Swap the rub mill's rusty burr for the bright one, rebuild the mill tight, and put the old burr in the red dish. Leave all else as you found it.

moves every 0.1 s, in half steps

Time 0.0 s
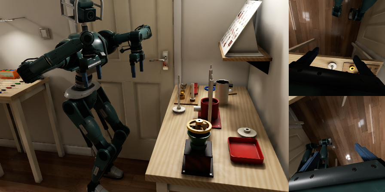C524 R431596518500600500463500407110e365572500 L484606577500600500537500593110e499555651

hold
B501499500
B504496501
B507493502
B511489502
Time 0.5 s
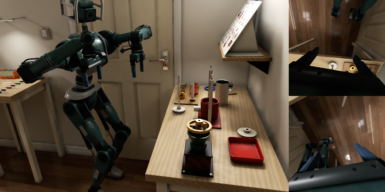C524 R432596517500600500463500407110e367572498 L485606576500600500537500593110e500555649

B515485503
B518481504
B521478505
B524476505
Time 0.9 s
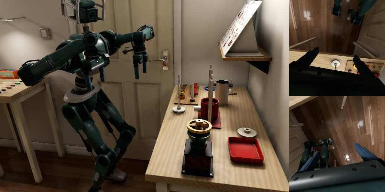C524 R437596507500600500464500407110e372572488 L490606566500600500536500593110e504555640

B527473505
B530470506
B532468507
B534466507
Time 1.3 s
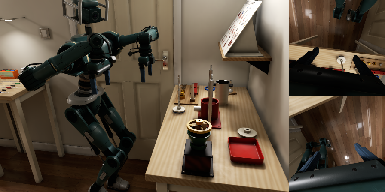C524 R447596491500600500466500406110e382572471 L498606551500600500534500594110e511555626

B535465507
B536463508
B537462508
B538462508
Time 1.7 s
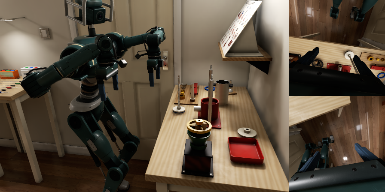C524 R457596474500600500467500405110e394572450 L507606535500600500532500595110e520555608

B538462508
B538462508
B538462508
B537463508
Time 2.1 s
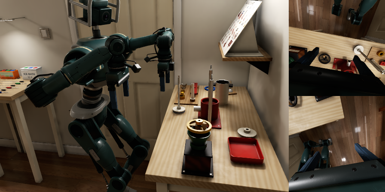C524 R471596454500600500470500405110e408572428 L519606517500600500530500595110e530555589

B535464508
B534466507
B532468506
B529470506
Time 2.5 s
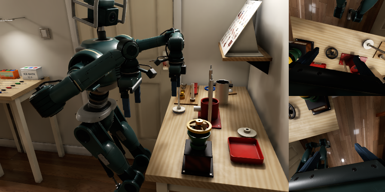C524 R485596434500600500472500404110e421572409 L532606497500600500527500596110e539555573

B527473506
B525475506
B521478505
B518481504
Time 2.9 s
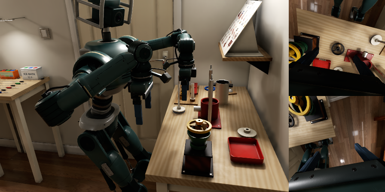C524 R494596421500600500474500403110e431572395 L540606485499600500526500597110e546555561

B515485503
B511489502
B508493501
B504496501
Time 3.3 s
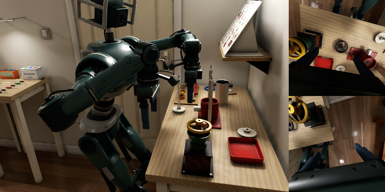C524 R498596415500600500474500403110e435572389 L544606480499600500525500597110e549555555

hold
hold
hold
hold
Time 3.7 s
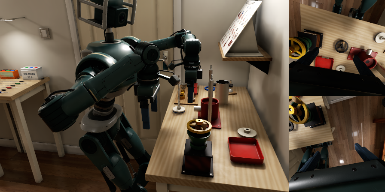C524 R498596415500600500475500403110e436572389 L544606480500600500525500597110e549555555

hold
R510500503496546495460 L502480516500488500460
R519500508495590491460 L508462532500474500460
R526502510497608490460e533514497 L511452543500468500460
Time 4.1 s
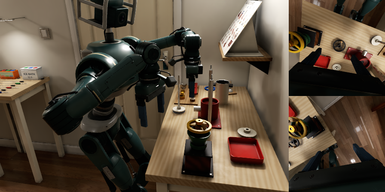C524 R501596416503600497437500422095e438574388 L545601484500600500513500599090e550553558

R527502512499610493460e535506496 L512452547500466500460
R531502514502608493460e535502496 L510454548500464500460
R532500515504608492463e536500497 L510458548500464500467
R535502518505610493500e543498499 L512464547501464502500
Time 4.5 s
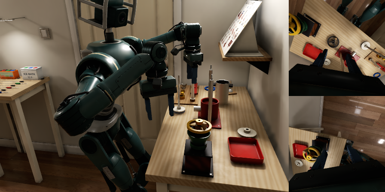C524 R508596419505600495400505493059e446575388 L548591494500600499486500599054e550548568

R536502517505610493500e543502499 L512468547501464502500
R539502517505610493500e544500501 L512472547500464500500
R539502520508610494500e544492504 L512474547500464500500
R540502522508608494500e537478502 L512476547500464500500
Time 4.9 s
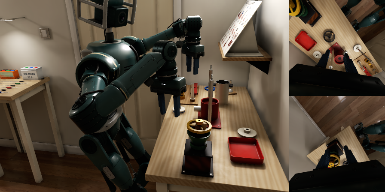C524 R516597423505600495427507568044e456575388 L550585504500600500460500592044e549544578

R540502519506608495500e534472504 L512480547500464500500e496492524
R539502520508610497500e538478506 L510482548500464500500e492490545
R540502522508610497500e537480509 L510484548500464500500
R540502522508610497500e541486511 L512486547500464500500
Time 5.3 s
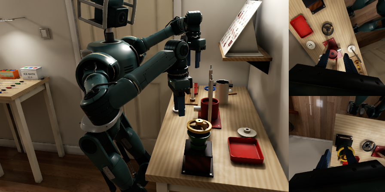C524 R525597427504600496499504600044e464569389 L553581515500600500436500577044e547542588

R539502520506608498500e536482510 L512490547500464500500
R538504519506608498500e534480511 L512492547500464500500
R538502519506610498500 L512494547501464502500
R535502518504610499500 L512494547501464502500
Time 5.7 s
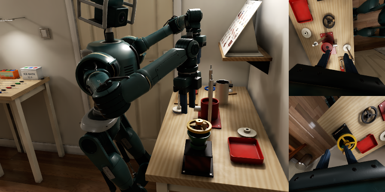C524 R533598431503600497565500576044e472566392 L555580524500600500420500560044e545541597

R531502516506610501500 L512494547500462500500
R530500515504610499500 L510494548500464500500
R527500515503608500500 L510494548500464500500
R524502514504608502500e519478511 L512494547500464500500
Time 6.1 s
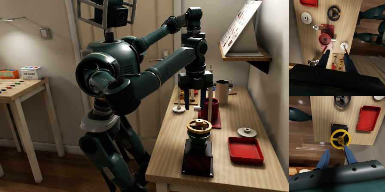C524 R539598434501600499600499505044e479566395 L558579534500600499406500535044e542542606

R520502512504602502500e512474509 L512494547500464500500
R512500506501564502500e507484505 L509494544500466500500
R503500500500524500500 L508494537500472500500
L507496522500482500500
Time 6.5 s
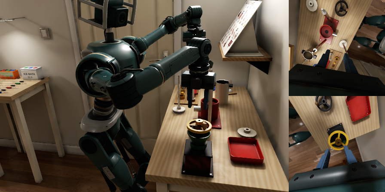C524 R542598436500600500590500457044e481562396 L560577544500600499400500510044e538543613

hold
R500500500 L500500500
hold
R501502502500500500495
R508510501500502500500
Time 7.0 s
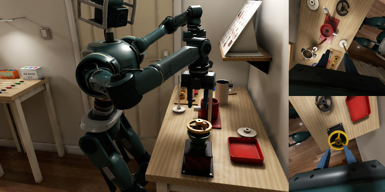C524 R542598436500600500590500457039e481562396 L560577544500600499400500508044e538543614

R517520502501506502500
R512538503501508502500
R504554502500508500500
R499556498
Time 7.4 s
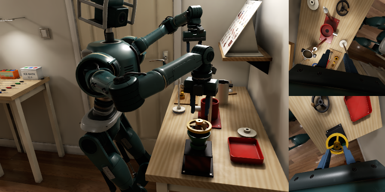C524 R544606436500600500588500453039e482565396 L560577544500600499400500508044e538543614

R499548498500502500500
R500536500
R500524500
R500512500
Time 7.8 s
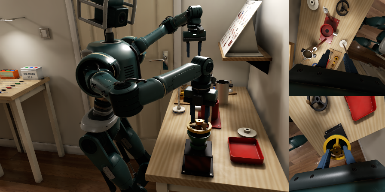C524 R544614436500600500588500452039e482568395 L560577544500600499400500508044e538543614

hold
hold
R500500500500500500461
hold
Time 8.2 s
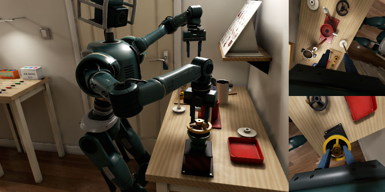C524 R544615436500600500588500452035e482568395 L560577544500600499400500508044e538543614

hold
hold
hold
hold
R500500500500454500500
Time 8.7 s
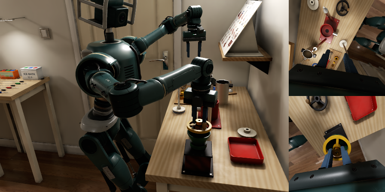C524 R544615436500600500588500452025e482568395 L560577544500600499400500508044e538543614

R500500500499406498500
R500500500500388497500
R500500500502386499500e501494502
R503500500502388499500
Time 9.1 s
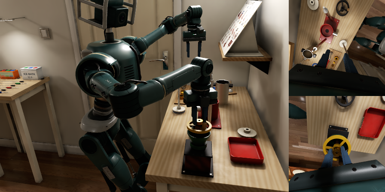C524 R544615436499600500597501525025e482569395 L560577544500600499400500508044e538543614

R503500500500388497500
R503500500500388497500
R503500500502386499500
R503500500502386499500
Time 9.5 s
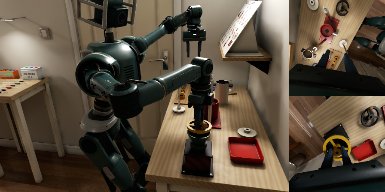C524 R544615436499600500546501589025e482569395 L560577544500600499400500508044e538543614

R504500502502388499500
R504500502502388499500e500500500
R504500502503388498500
R504498502502388499500
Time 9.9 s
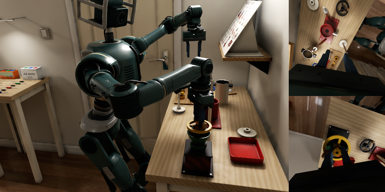C524 R544615435499600499466500594025e482570395 L560577544500600499400500508044e538543614

R502498503502386499500
R502498503502386499500e501496502
R504498505502388499500
R504498505502388499500
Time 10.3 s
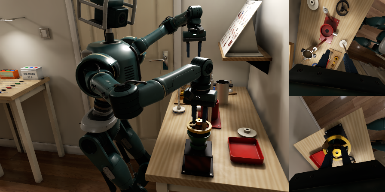C524 R544615435500600499407500537025e482570395 L560577544500600499400500508044e538543614

R502498503503386500500
R501498504503386500500
R501498504502388499500
R501498504502388499500e500500500
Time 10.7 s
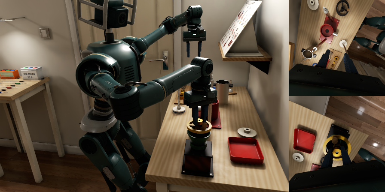C524 R544615435500600499410500456025e482571395 L560577544500600499400500508044e538543614

R501498504502386499500
R501498504502386499500
R501498504500386500500
R500498503500388500500e501494502
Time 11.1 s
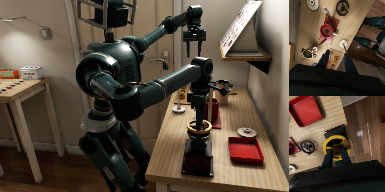C524 R544615435500600499473499404025e482571396 L560577544500600499400500508044e538543614

R500498503503396500500
R500498503500434500500
R500498503500476500500
hold
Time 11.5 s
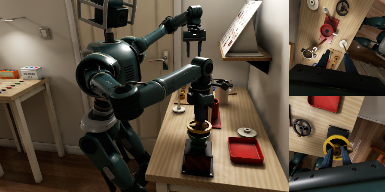C524 R544615436500600500523500403025e482570396 L560577544500600499400500508044e538543614

hold
R498498501500546500510 L510510525496492495500
R498498501501592502506 L518520552491484489500
R500500503501612502500 L524528573488478484500e457534575
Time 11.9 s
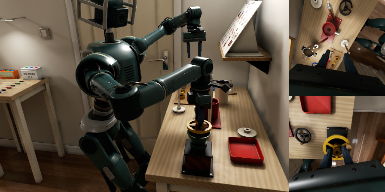C524 R544614436500600500490500401031e482571396 L562579549504600496400504502044e535546620

R500500500500612500500 L529532579486474483500e447538578
R499502498500612500500 L533534581486472483500
R500500500500612500500 L536538581485472481500
R501500502500612500500 L540542580484474482500
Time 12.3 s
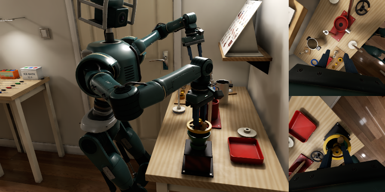C524 R544615436500600500419500441031e482571395 L570587567519597488403517481044e523556636

R500500500500612500500e500494500 L543544578482474484500
R499500498501614502500 L545546574480474485500
R500500500501614502500 L547550570480474485500
R500500500500612500500 L550552567479474486500
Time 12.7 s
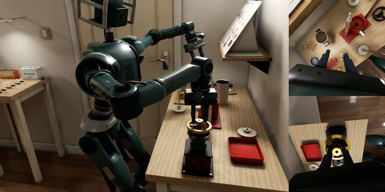C524 R544615436500600500401500510031e482570395 L578595581531593480410522463044e510566646

R500500500500612500500 L554554565478476485500
R500500500500612500500e501490502 L555558561476476486500
R502500499500612500500 L557558559476476486500
R502500499500612500500 L560558560476476486500
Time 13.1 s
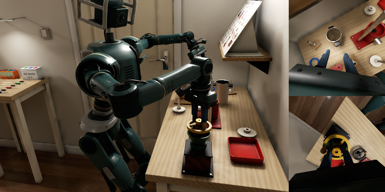C524 R544615436500600500450500586031e481569395 L592609596547584471423522441044e501572650

R500500500501612502500 L558558561474476487500
R500500500501614502500 L557558559474478487500
R500500500500614500500 L559558558474478487500
R500500500498612501500 L559558558473476485500
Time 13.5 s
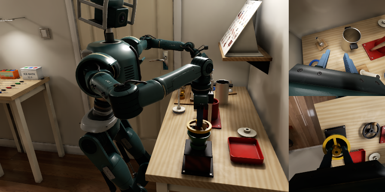C524 R544615436500600500531500595031e481569395 L604622609559572465436516425044e500573650

R500500500501612502500 L560556560475476484500
R500500500501612502500e500492500 L565546556474478487500
R500500500500612500500 L570534550476480489500
R500500500498612501500 L566520535479482489500
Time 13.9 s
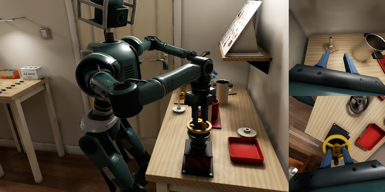C524 R544614436500600500591500541031e481568395 L618632622572559463451506413044e508574647

R500502500501612502500 L555508521483486491500
R500500500501612502500 L533500507488494494500
R500500500500598500469
R498500501500520500500
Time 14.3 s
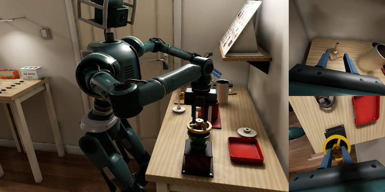C524 R544615436500600500593500464026e481569395 L625634625576553463456500410044e513577644

R500500500500436500500e501492502 L500498497
R500500500500396500500
R500500500499388498500
R502498499499386498500
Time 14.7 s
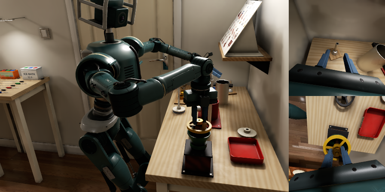C524 R544615436500600500597500524025e481568395 L626633624576553463456500410044e513577645

R503498500502386499500
R503498500502388499500
R503498500500388497500
R503498500500388497500e500500500
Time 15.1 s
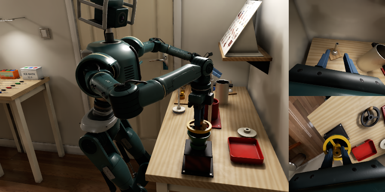C524 R544615436499600500546501589025e482569396 L625633624576553463456500410044e513577645

R504498502500388497500
R504498502502388499500
R504498502502386499500
R504498502503386498500e496498498
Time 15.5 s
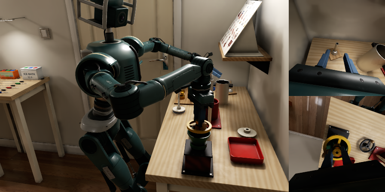C524 R544615435499600499465500594025e482570396 L625633624576553463456500410044e513576644

R502498503503388498500
R502498503502388499500
R504498505502386499500
R504498505502386499500
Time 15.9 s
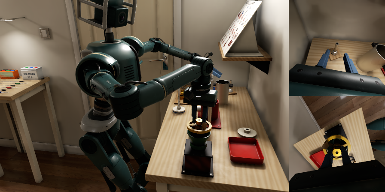C524 R544615435499600499412500547025e482570395 L626633624576553463456500410044e513576644

R502498503502388499500e501496502
R501498504502388499500
R501498504502388499500
R501498504503386500500
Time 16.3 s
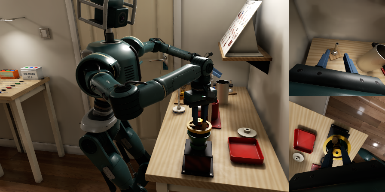C524 R544614435500600499406499466025e482570395 L626633624576553463456500410044e513577645

R501498504503386500500
R501498504502388499500
R500498503502388499500e501494502
R500498503502386499500
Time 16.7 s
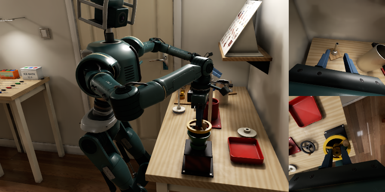C524 R544614435500600499472499404025e482570396 L626633624576553463456500410044e513577645

R500498503502394499500
R500498503500434500500
R500498503500476500500
hold
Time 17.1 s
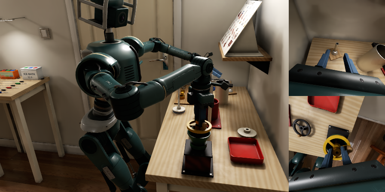C524 R544614436500600499522499403025e482571396 L626633624576553463456500410044e513577645

hold
R498498501503546500510
R498498501503594500506
R500500500500612500500
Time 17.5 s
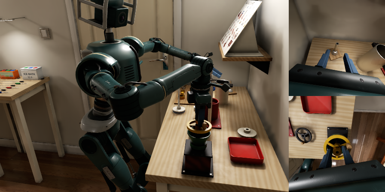C524 R544614436500600500490500401031e482571395 L625633624576553463456500410044e513576645

R500502500498612501500
R500502500501612502500e501492502
R500500500501614502500
R500498500500614500500
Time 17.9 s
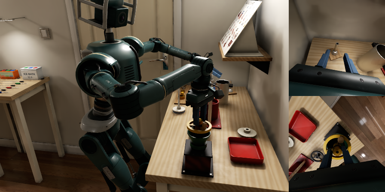C524 R544614436500600500426500433031e482570396 L626633624576553463456500410044e513577645

R500500500500612500500
R500500500500612500500
R500500500500612500500
R500500500500612500500
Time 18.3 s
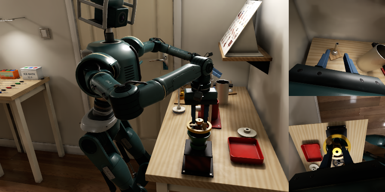C524 R544614436500600500401500510031e482570396 L626633624576553463456500410044e513577645

R500500500501612502500e501492502
R500500500501612502500
R500500500500612500500
R500500500500614500500
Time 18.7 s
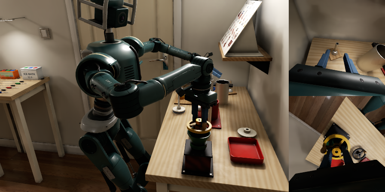C524 R544614436500600500441500581031e482569395 L626633624576553463456500410044e513577645

R500500500500612500500
R500500500500612500500
R500500500500612500500
R500500500501612502500e501490502
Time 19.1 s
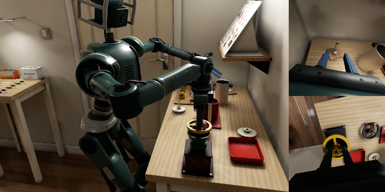C524 R544614436500600500530500595031e482570395 L626633624576553463456500410044e513577645

R500500500501614502500
R500500500498614501500
R500500500498612501500
R500500500501612502500
